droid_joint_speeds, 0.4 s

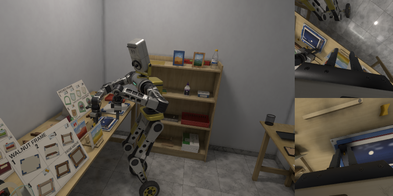R joints 68 -2 -81 68 -114 91 99, 453 69 33, 0 0 -100, -52 -85 0, 21. L joints 78 86 -60 110 111 -103 17, 338 368 238, -5 -26 -96, 19 94 -27, 36. Torso joints 399. Base. Camera 611 1634 846, -34 -88 -34, -94 34 6

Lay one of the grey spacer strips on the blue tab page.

[0.00, 0.00, 0.00, 0.00, 0.00, 0.00, 0.00, 0.69, 0.00, 0.00, 0.00, 0.00, 0.00, 0.00, 0.00, 0.67, 0.000, 0.000, 0.000, 0.000]
